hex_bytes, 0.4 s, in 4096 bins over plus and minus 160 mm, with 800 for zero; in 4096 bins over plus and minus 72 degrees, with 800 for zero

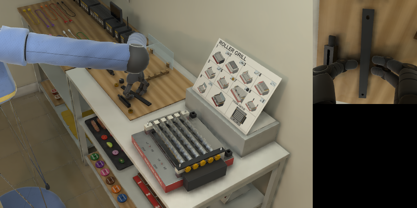R -116 1270 1637, 0 100 0, 72 0 70, 34, tips 0 -29 159, 15 27 160, -15 27 160. Base. Camera 2160, 0 63 78, 100 0 0

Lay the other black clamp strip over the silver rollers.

7FC7FD7FF800800800D168008457FF8007CE7FB8007BB7FA800800800
